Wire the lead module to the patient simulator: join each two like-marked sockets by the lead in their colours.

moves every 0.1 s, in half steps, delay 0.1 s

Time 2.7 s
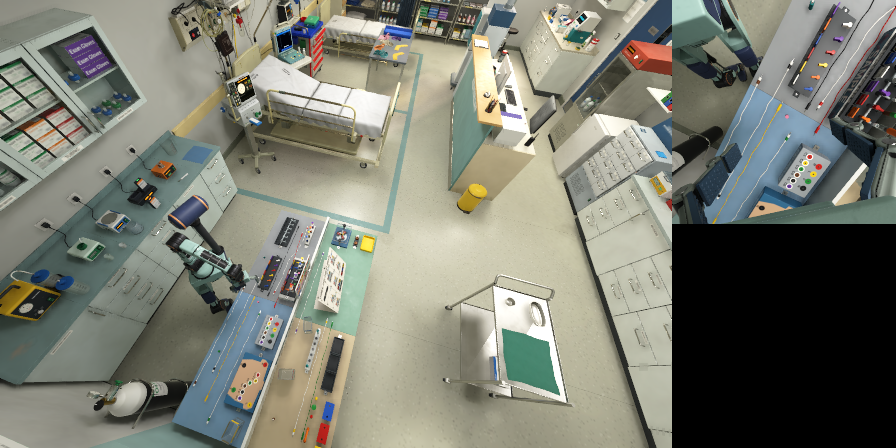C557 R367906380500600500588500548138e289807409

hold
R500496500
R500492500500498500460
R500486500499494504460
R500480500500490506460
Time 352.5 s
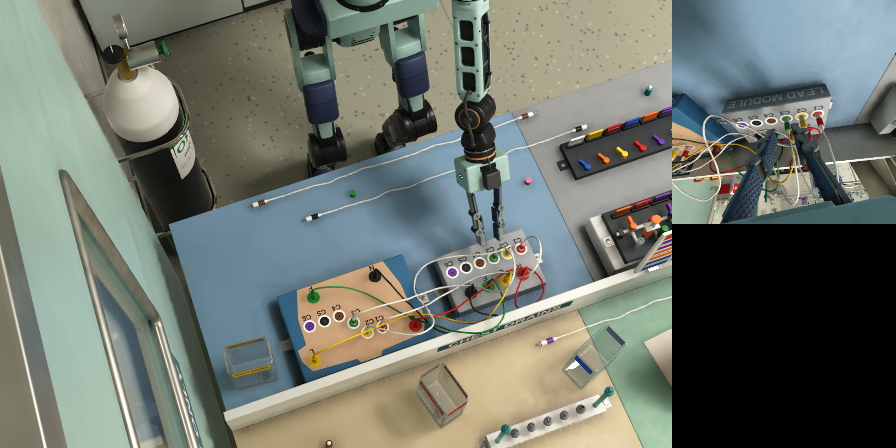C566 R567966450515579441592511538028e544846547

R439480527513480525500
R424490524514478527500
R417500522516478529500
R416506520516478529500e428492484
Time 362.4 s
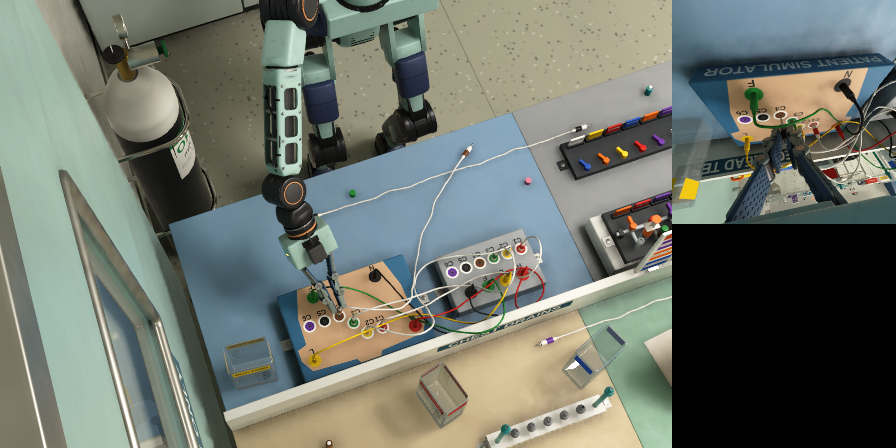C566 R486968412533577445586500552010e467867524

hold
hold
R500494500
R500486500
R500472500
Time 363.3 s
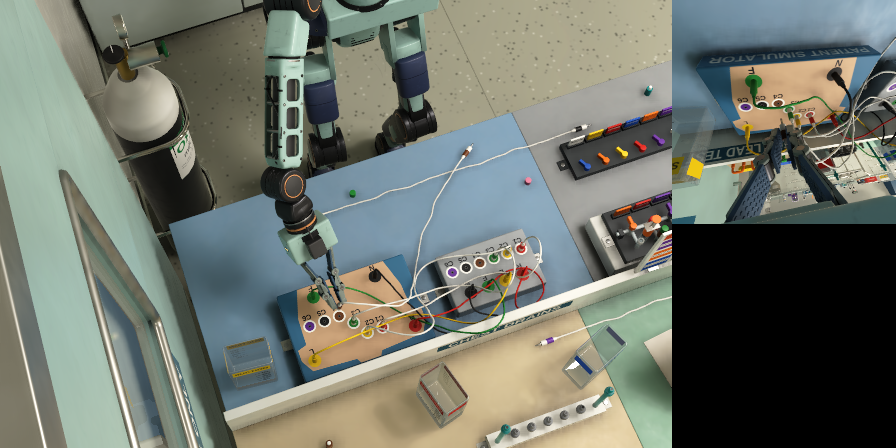C566 R486960411533577445586500552010e469863526

R500482500
R500492500
hold
hold
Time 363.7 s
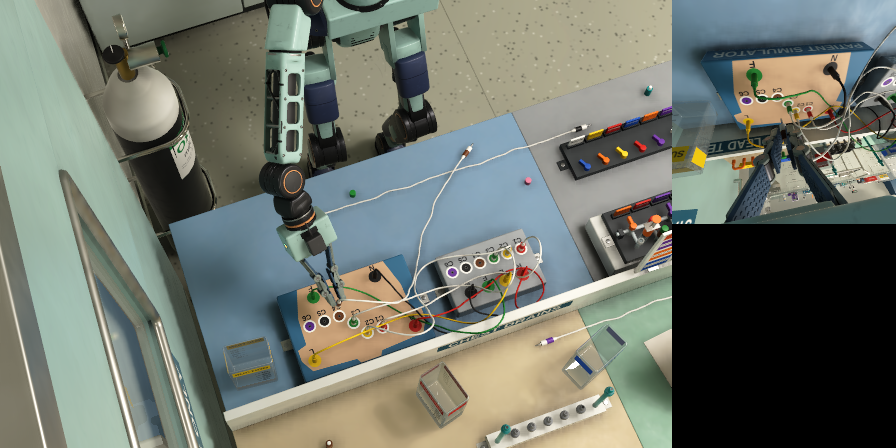C566 R486956412533577445586500552010e470861527

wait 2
R500510500497500497500
R500518500495500497500
R500528500492500494500
R500532500491500492500
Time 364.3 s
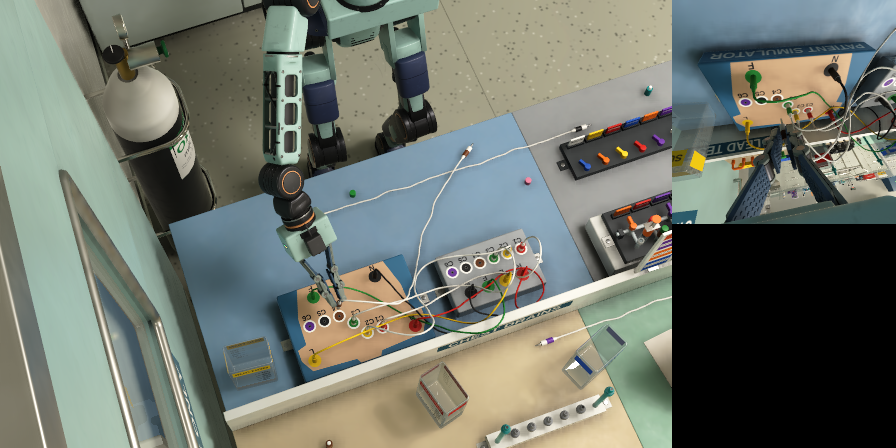C566 R486959411535574443586500552010e465863528

R498534501492500494500
R498530501495500497500
R500526500496500498500
R502524499
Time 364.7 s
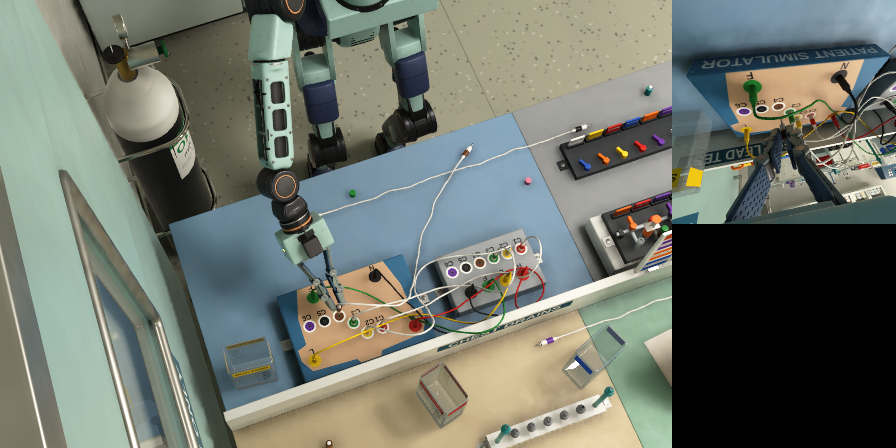C566 R486965412537570440586499552010e460868528

R500520500
R500512500
R500506500
hold
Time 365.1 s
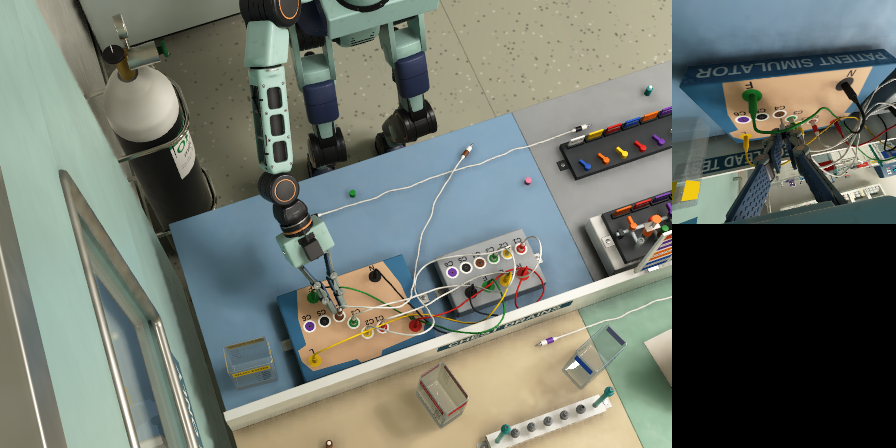C566 R486969412538570439586499552010e457871527

hold
R500504500503500500500
R497508500
R499510498
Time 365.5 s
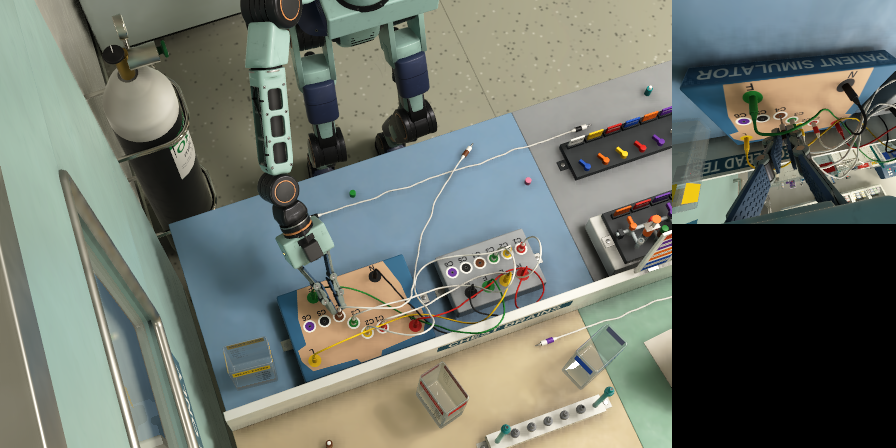C566 R486970411538570440586498552010e458871527

R498512501
R498510501
R500512500
hold
